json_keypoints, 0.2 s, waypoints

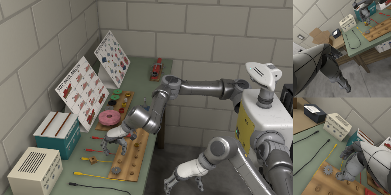R 738 122 121, -1 -1 -100, 99 -17 0, 55, tips 13 15 134, 25 86 136, 7 87 136, -11 44 71. L 461 404 201, 0 0 -100, -100 0 0, 104, tips 9 10 133, 25 -112 135, 7 -113 135, -11 -113 131. Base. Camera 610 1180 1083, -1 -85 -53, -100 2 0
{"right": {"points": [738.3, 123.0, 241.5, 700.7, 128.2, 121.7, 774.3, 115.3, 121.3], "thumb": [12.8, 15.4, 134.1], "index": [25.4, 86.0, 135.7], "middle": [7.1, 86.7, 135.7], "ring": [-10.7, 43.9, 70.9]}, "left": {"points": [461.2, 403.8, 321.2, 399.1, 403.6, 201.3, 522.8, 403.7, 201.0], "thumb": [8.8, 9.9, 133.1], "index": [24.9, -112.5, 134.8], "middle": [6.5, -112.5, 135.3], "ring": [-11.4, -113.3, 131.3]}, "base": [0.0, 0.0, 0.000]}

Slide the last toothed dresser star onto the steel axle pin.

{"right": {"points": [739.4, 134.5, 208.3, 702.4, 140.6, 88.3, 776.0, 127.8, 88.2], "thumb": [13.1, 15.2, 134.1], "index": [25.3, 86.2, 135.7], "middle": [7.0, 86.1, 135.6], "ring": [-10.7, 43.9, 71.0]}, "left": {"points": [461.5, 402.9, 321.2, 399.5, 402.8, 201.2, 523.2, 402.7, 201.1]}, "base": [0.0, 0.1, 0.000]}
